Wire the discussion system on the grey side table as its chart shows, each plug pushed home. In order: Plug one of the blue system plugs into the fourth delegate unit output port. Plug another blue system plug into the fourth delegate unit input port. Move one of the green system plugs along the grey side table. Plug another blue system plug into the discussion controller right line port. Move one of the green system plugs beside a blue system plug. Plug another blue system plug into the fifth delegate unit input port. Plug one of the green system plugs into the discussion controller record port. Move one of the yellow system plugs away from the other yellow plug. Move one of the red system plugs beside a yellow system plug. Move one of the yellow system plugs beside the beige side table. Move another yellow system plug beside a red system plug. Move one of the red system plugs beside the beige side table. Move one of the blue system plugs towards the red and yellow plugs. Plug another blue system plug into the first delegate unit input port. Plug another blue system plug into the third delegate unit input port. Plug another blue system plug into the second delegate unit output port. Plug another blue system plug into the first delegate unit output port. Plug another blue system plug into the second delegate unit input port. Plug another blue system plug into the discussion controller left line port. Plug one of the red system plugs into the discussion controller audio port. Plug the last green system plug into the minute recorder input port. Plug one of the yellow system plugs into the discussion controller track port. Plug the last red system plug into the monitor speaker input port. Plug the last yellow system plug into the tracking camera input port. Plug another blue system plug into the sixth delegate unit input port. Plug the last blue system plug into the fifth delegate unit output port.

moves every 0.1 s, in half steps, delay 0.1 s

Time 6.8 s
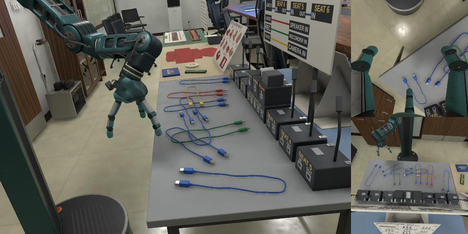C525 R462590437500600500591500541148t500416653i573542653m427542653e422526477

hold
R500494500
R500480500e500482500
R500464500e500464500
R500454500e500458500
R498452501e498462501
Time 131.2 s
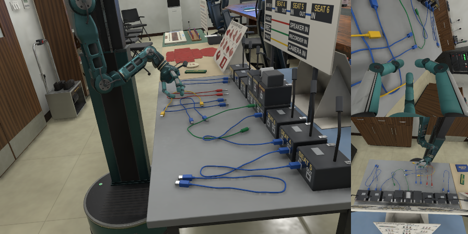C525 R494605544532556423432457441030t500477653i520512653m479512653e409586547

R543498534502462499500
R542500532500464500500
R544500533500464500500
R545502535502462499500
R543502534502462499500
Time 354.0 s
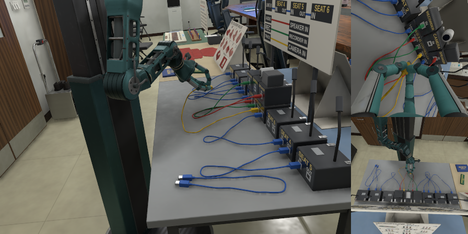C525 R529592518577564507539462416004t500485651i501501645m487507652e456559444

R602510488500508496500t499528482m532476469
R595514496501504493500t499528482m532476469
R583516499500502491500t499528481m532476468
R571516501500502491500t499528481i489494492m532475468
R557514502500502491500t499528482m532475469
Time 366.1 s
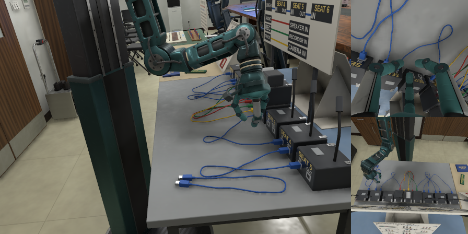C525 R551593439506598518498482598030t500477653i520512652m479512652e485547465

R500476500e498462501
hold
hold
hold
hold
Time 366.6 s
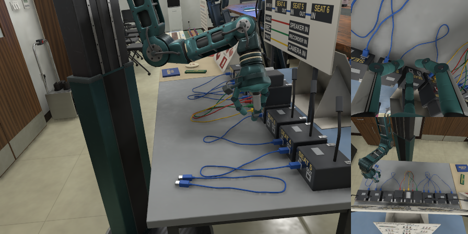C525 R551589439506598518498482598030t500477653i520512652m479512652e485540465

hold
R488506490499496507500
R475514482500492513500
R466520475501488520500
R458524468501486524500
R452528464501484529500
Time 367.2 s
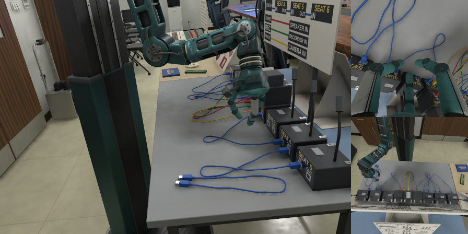C525 R546592436496598518494482598030t500477653i520512652m479512652e485540464

R447530462501482531500
R444530462501482531500
R446530461501482529500
R446530461501482529500
R444532462502482530500
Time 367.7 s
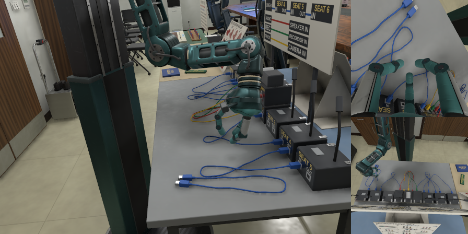C525 R531600425466593517484477596030t500477653i520512652m479512652e488539461

R444532462501482531500
R444532462502482530500
R447532467502482526500
R453530470500484522500
R462524475501488520500
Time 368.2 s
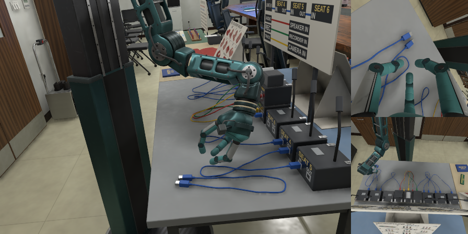C525 R514609415439578511476468592030t500477653i520512652m479512652e491538457

R470518482501490515500
R484510490499494507500
hold
hold
R484502504t500502500i498499500m502499500
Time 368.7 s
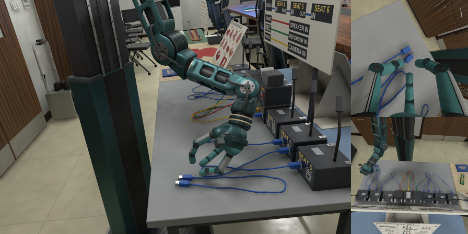C525 R508612410430571507473465590030t500477653i520512652m479512652e493537455

R469506505501500502500t500505498i494497498m506496498
R465516507t500502500i499499500m502499500
R469524505499500503500t500505498i494496497m507496497
R475526504t500511495i487493493m513493493
R486526503t500499501i502501501m498501501
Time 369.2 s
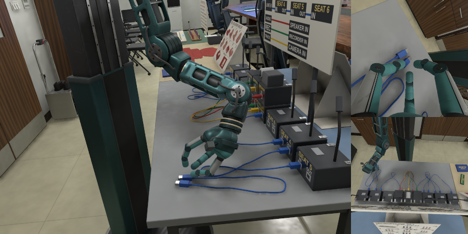C525 R501616412429570507473464590021t500481652i516509651m484509651e489539457

R495522503
R498516501t500495504i505503505m495503505
R498516501t500496505i499499502m501499502
R498518501t500496504m504498500
Rt500494505m502499499
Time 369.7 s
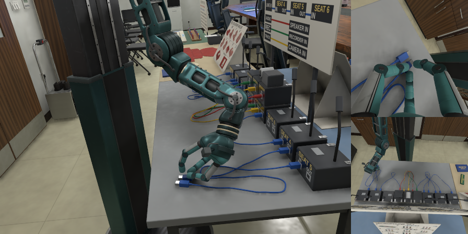C525 R499619411428569505473465590013t500492648i516509653m484509653e490538455

Rt500499500i487492492m516491491
Rt500508495i475486482m528484481
Rt500513491i472484476m534481473
Ri475485478
Rt500511494i474485478m527484477
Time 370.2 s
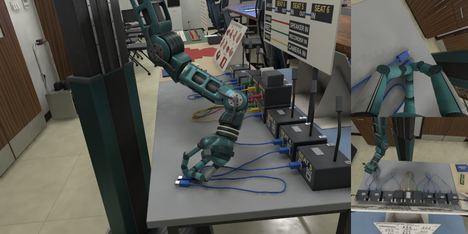C525 R499620412428569506474465590000t500498644i507504649m492505649e490538455

hold
R499506498t500489509i504502504m494504504
Rt500488507i501501501m499500501
Rt500486507i503502501m497502501
Rt500481508i506504501m494503501
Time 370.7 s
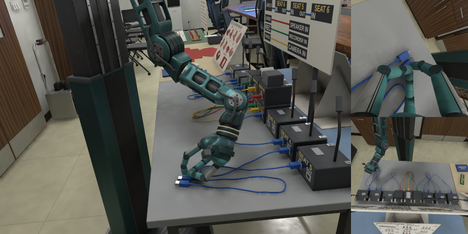C525 R499620412428569506474465590000t500498644i510506651m490506651e490538455

Rt500479509i509505502m491505502
Rt500477509i508505501m492505501
Rt500474510i505503501
Rt500471511
Rt500469511
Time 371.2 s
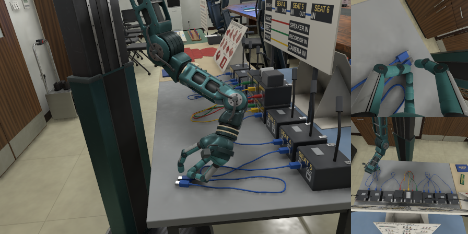C525 R498620412428569506474465590018t500493644i519511652m481511652e490538455

Rt500466512
Rt500464512
Rt500461512
Rt500459512
Rt500458511
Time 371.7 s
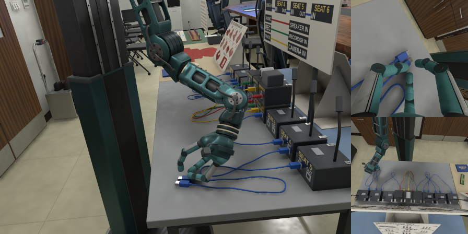C525 R499619412428569506474465590022t500488646i520511653m480511652e490538455

Rt500458511
Rt500457511
R498514496t500456510
R496498497t500456510
R504484495t500456509
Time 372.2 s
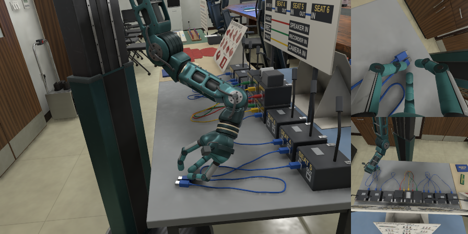C525 R499618412428569506474465590026t500481649i520511653m480512652e489538456

R520476494504500498500t500477503
R538472491t500512499
R544490493503500496500t500529497
R535506498t500527496
R518506500t500516496
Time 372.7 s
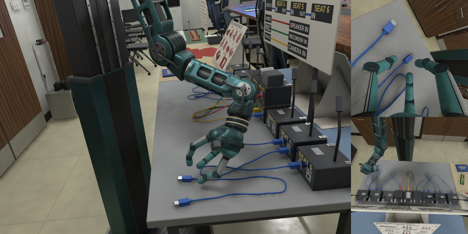C525 R506614410430571507473464589037t500466656i520511653m480512652e492538455

R506502499t500507498
hold
hold
R484502499500502500500
R469504501499504503500
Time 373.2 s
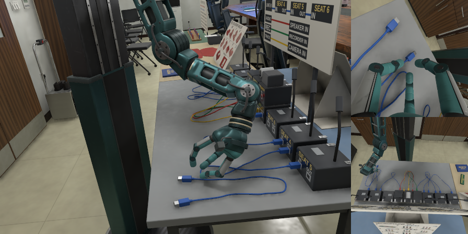C525 R507615410430571507473464589030t500476653i520511653m480512652e494537454

R464510501499504503500
R466516500499504503500
R473520500
R480520501500502500500
R489518501500502500500
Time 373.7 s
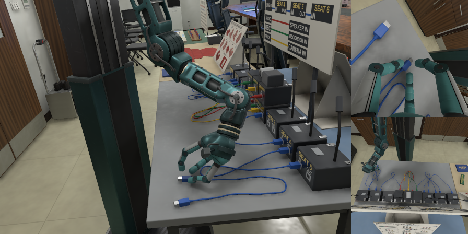C525 R499618410429570509477464590030t500476653i520511653m480512652e490538454

R496514500t500503500i497498500m502499501
R500508500t500509500i495497500m507496501
R500508500t500505500m509495500
Rt500505500i495497499m506497499
Rt500501500i499499499m502499499
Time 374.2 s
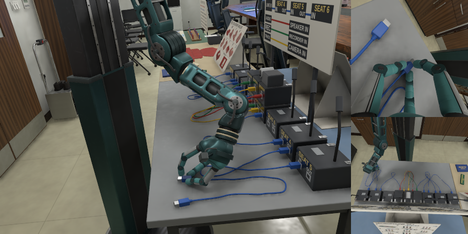C525 R498621410429570510477464590017t500484652i515509653m485509653e491538453

Rt500511495i486492492m515491491
Rt500521488i475486483m527484481
R499504503t500527483i471484477m534480473
Rt500526484i481489485
Rt500525484i483490487m532481474
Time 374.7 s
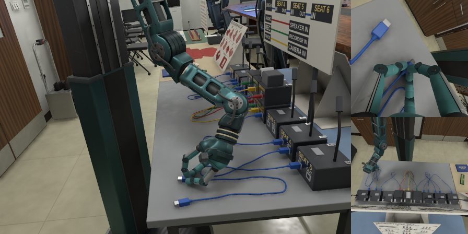C525 R498621410429570510477464590005t500485652i502501645m487508652e491538453

Ri485491489
R501502502i486492490
R503488501500502500500
R506470503499506498500
R514458509500514500500t500523486i490494493m529482477
R519454515503524501500t500518490i496498499m523485484
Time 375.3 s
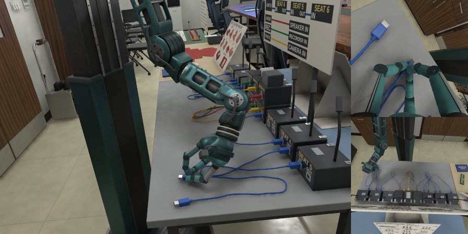C525 R499618410430570511479465591004t500485652i501501644m487508652e490538454

R527458517503532501500t500520489i494496497m526483481
R529464521503536501500t500523486i491495494m528482477
R532474522503536501500t500525485i489493492m531480475
R530480523504536498500i490494493m530480475
R529486525504536498500t499522487i493495496m527481479
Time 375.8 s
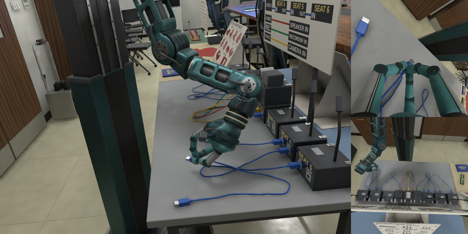C525 R506608416436570532506463593004t500485652i501501644m487508652e495536451

R529490525504538498500t499517490i498499500m521484484
R529494525504538498500i499499500m521484484
R529496525504538498500m521484484
R529498525504536498500t499517490m521483484
R530500527503536496500t499518490m521483484
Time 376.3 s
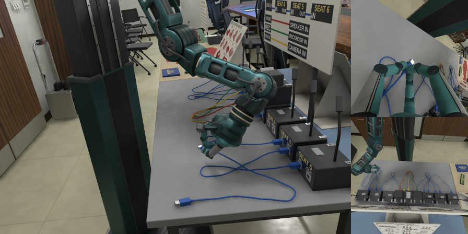C525 R514605424453570554537460584005t500485652i501501645m486508653e500533445

R530500527503536496500t499518490m522483484
R529500525504536498500t499518490i497498499m522482483
R529502525504538498500t499518490m522482483
R531502525503538496500t499518490m521482483
R529502525503536496500t499518489i498498499m521482483
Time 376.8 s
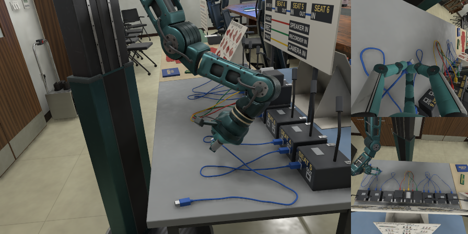C525 R523605432476569568562457565005t500485652i502501645m486508652e502531443

R529502525504536498500t499518490i498498500m521482483
R530504527505536497500t499518490i498499500m521482483
R530504527504536495500t499519490m522481483
R529504525504536498500t499519490m521481483
R529504525505536497500t499518489i498498499m521481483
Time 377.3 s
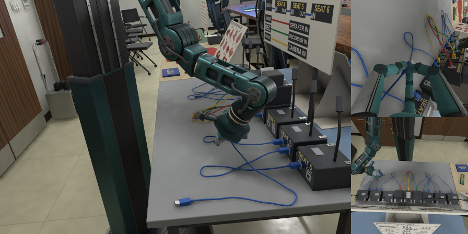C525 R533606439503567574579453539005t500485652i502501646m486508652e499532443

R529504525505536497500t499518490i499499500m521482484
R527504526504538498500t499518490i499499500m520482484
R527502526504538498500t499518490i500499500m520482484
R526500529504536500500t499519489i498498499m522481482
R525500530504536500500t499518490i499499500m520482484
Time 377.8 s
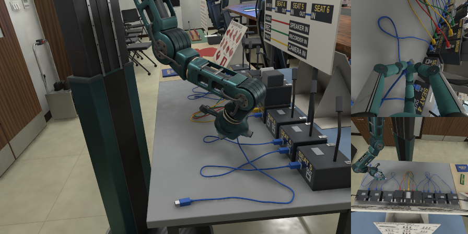C525 R541607446530564571587451508006t500485652i503502646m486508652e494536448

R522500529504536500500t499518490i499499500m520482484
R521498527505536502500t499520488i497497498m523480481
R521496527505536502500t499518490i499499500m520481484
R520498530505536502500t499519490i498498499m521481483
R520498530504536503500t499519490i498498499m521481483
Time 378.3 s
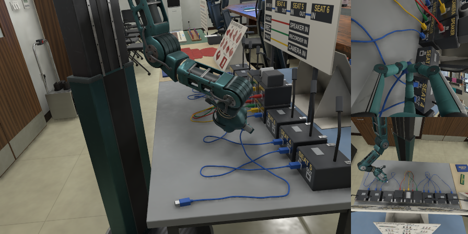C525 R548607454552562559585453476006t500485652i503502647m486508652e486539456

R519498528504536503500t499519490i498498499m521481483
R517498529505536502500t499518490i500499500m520481484
R517500529505538502500t499520489i497498499m522480482
R518502531503536501500t499518489i499499499m521481483
R518506531503536501500t499520488i497497498m523480481
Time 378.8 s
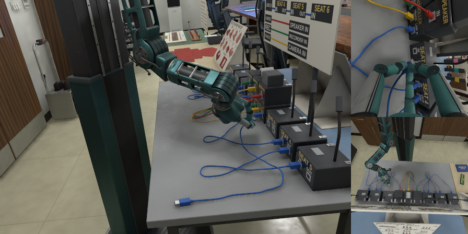C525 R554606462567562540572456446006t500485652i503502647m486508652e477541465

R517512529505536502500t499522486i494496496m525478478
R517520529505536502500t499524485i492495494m527477476
R519524528504536503500t499524485i492495494m527477475
R520526526501534502500t499523486i491494494m528477476
R520528521502530499500t499523486i491494494m527477476
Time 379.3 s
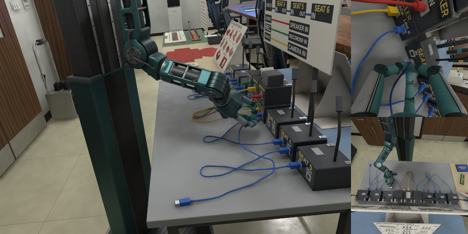C525 R560610469576563517550460423005t500486651i503502646m487508652e469542470

R516526519502524499500t499523486i491494494m527477476
R512522514501516502500t499523486i491494494m527477476
R505512506500508500500t499523485i492494494m527477476
R501504502t499521487i495496496m524478479
Rt499517491i500499500m519481485
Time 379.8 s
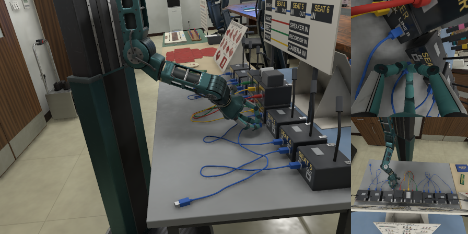C525 R564616473578563502534461414005t500486652i503501646m487508652e468542469

Rt499518490i500499500m520480483
Rt499519489i499499500m521479482
R505498502500502496500t499519489m521479482
R508498503497504490500t499519489i499499500m521479482
R507498501t499519489m521479482
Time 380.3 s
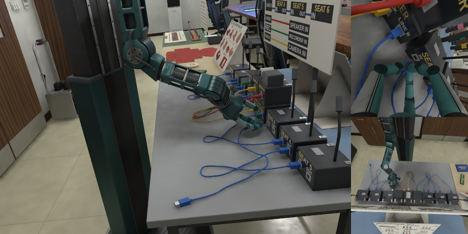C525 R564616474579562501533460414006t500485652i503502647m486508652e468541469

R507498501t499519489m521479482
R511498499t499519489i499499499m521479482
R509500500t499519489i499499499m521479482
R509500500t499519489i499499499m521479482
R507500501t499519489i499498499m521479482
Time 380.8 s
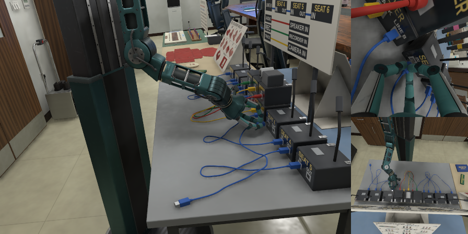C525 R567616474580559500531458414006t500485652i503502647m487508652e469542469

R509500500t499520489m521479482
R512498501t499519489i495497497m521479482
R516498501t499521487i492496494m524478479
R518498500t499524485i490494492m527476476
R520500499t499526484i487493490m530475473
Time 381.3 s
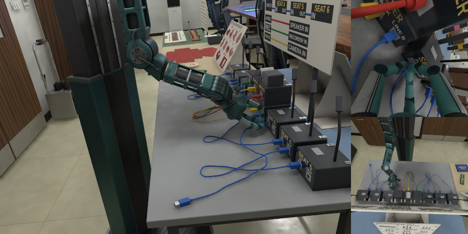C525 R568616474580560500531459414006t500486651i503502646m487508652e471542469

R521498501t499527482i486492489m531475471
R523496501501500502500t499527483m531474471
R525498500500500504500t499526484i486492489m531475472
R524500499499500494500t499527483i485492489m531475472
R522502500501500484500t499527483m531474471
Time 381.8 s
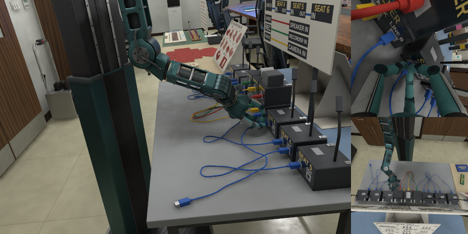C525 R569616474578562500532460414005t500486651i502501645m487508652e473541468

R516502501500500491500t500526484i482489485m534481473
R516500501499500503500
R509498500
R502500499
R500500500
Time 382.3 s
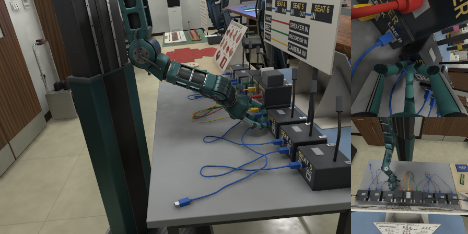C525 R570616474580559500530459414004t500486651i502501645m487508652e473542468

hold
hold
Rt500514493i491495493m518489489
Rt500501500i500500501m501500500
Rt500499500i501501500m499500500
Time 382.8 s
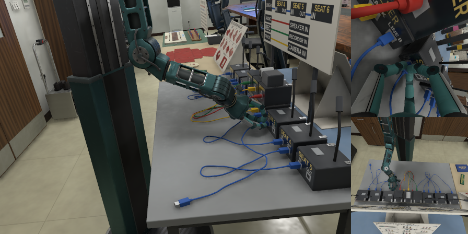C525 R570616474581559500530459414006t500484652i501501645m485509653e472542468

Rt500499499i502501500m499500499
Rt500499499i503502500m499501499
Rt500498499
Rm499501500
hold
Rt500501500
Rt500500501i506503503
Rt500499501i509505505
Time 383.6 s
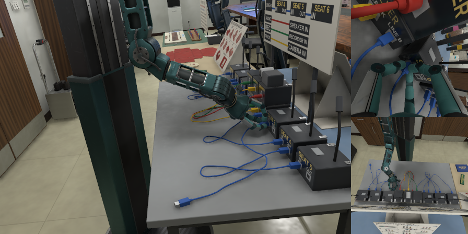C525 R570616474581559500530459414012t500482651i505503645m483510652e472542468

Ri510506506
Ri508504504
R493492499t500496500i510506503m497502500
R484476499i510506503
R470462495499502503500i509505502
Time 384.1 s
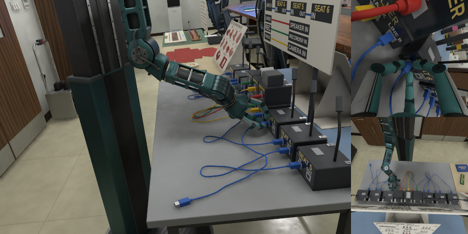C525 R569614474581559500530459414025t500479652i517510651m482511652e471542469

R463452485499508503500i502501500
R462454475499518503500
R469466462497530504500i498499500
R477478456497536506500
R482488457497536506500
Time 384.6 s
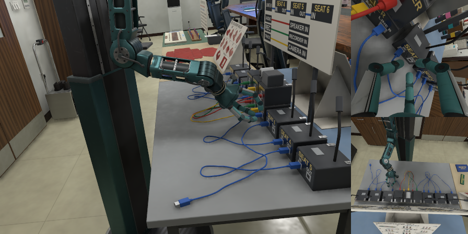C525 R560603467577562486517458411030t500477652i521512652m480512652e458541471

R484494456497538504500
R484496456497538504500
R484496456498538505500
R484496456498538505500
R484498456497538504500
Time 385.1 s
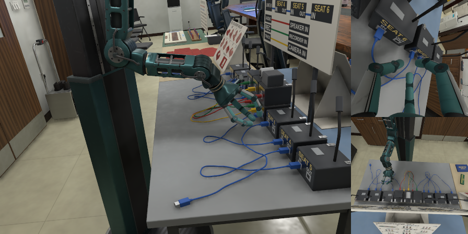C525 R555602454564565459487457411030t500477652i520512653m480512652e453540472

R481498456497538504500
R479498455497538504500
R477498456498538501500
R472498456498536501500
R470498455496538502500
